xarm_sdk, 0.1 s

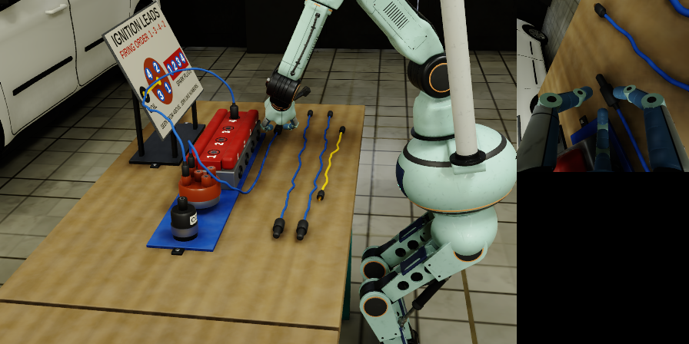R 404 -45 41, 17 -72 -67, -16 65 -74, 36, tips 0 -26 146, 22 13 147, -23 13 147. Base. Camera 130 1872 770, 16 -89 -42, -99 -16 -3
arm.set_servo_cartesian([404.3, -45.1, 41.2, -132.1, 0.0, -166.6])
arm.set_gripper_position(214)
arm.move_thumb(0.0, -25.9, 146.5)
arm.move_index(22.3, 13.2, 146.6)
arm.move_middle(-22.5, 12.7, 146.8)
base.move(0.0, 0.0, 0.0)

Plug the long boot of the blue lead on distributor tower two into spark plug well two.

arm.set_servo_cartesian([404.1, -48.7, 25.2, -132.2, 0.1, -166.5])
arm.set_gripper_position(215)
arm.move_thumb(0.0, -25.1, 146.5)
arm.move_index(22.4, 13.3, 146.6)
arm.move_middle(-22.6, 12.8, 146.9)
base.move(0.0, 0.1, 0.0)
